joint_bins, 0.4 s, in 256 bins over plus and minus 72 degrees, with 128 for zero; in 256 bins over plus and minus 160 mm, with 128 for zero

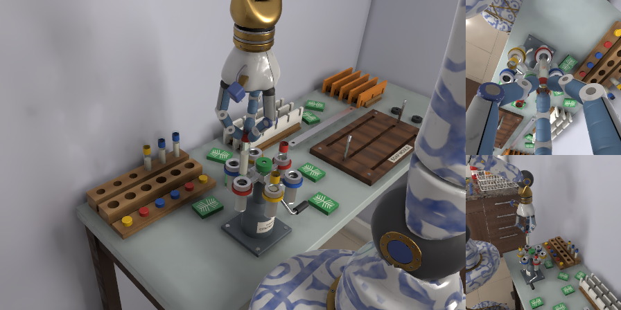R joints 2 -4 -5 122 -1 61 -6, 375 -43 280, 0 -1 -100, 100 -1 0, 12, tips 0 -14 146, 12 7 146, -13 7 146. Torso joints 534. Base. Camera -12 408 653, 55 -60 -58, -71 -70 5

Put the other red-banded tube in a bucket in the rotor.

128 131 128 133 128 120 128 0 128 128 128 128 128 128 128 128 128 128 128 128 128
